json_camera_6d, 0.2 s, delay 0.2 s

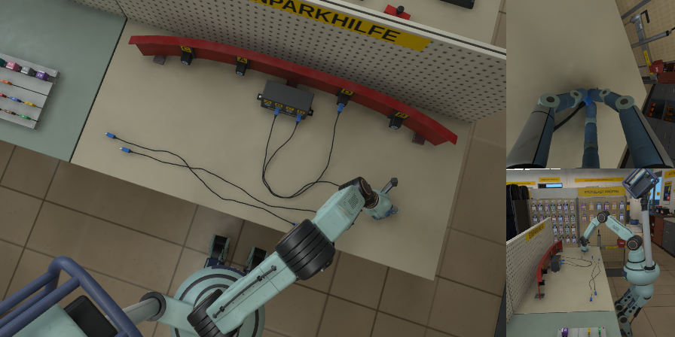R 477 145 1167, 69 30 66, 7 88 -47, 10, tips 0 -14 146, 8 4 146, -13 8 146. Base. Camera 1193, 0 -13 -99
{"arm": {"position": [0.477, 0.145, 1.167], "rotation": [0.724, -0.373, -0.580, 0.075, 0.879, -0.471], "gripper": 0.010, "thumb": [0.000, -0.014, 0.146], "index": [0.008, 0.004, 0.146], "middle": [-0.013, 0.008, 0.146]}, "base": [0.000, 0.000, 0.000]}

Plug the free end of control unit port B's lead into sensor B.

{"arm": {"position": [0.476, 0.143, 1.147], "rotation": [0.727, -0.372, -0.577, 0.076, 0.879, -0.470], "gripper": 0.000, "thumb": [0.000, -0.007, 0.143], "index": [-0.001, -0.001, 0.142], "middle": [-0.003, 0.002, 0.141]}, "base": [0.000, 0.000, 0.000]}
